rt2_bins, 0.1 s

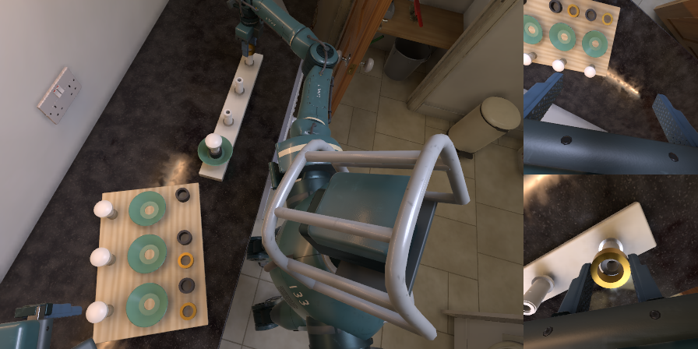R 114 -776 107, -2 -2 -100, -60 -80 3, 42. L 447 101 476, 0 0 -100, 0 100 0, 110. Base. Camera 227 49 903, -11 -38 -92, -99 12 7

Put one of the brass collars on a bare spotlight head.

0 127 128 128 128 128 128 170 128 128 128 128 128 128 0 128 128 128
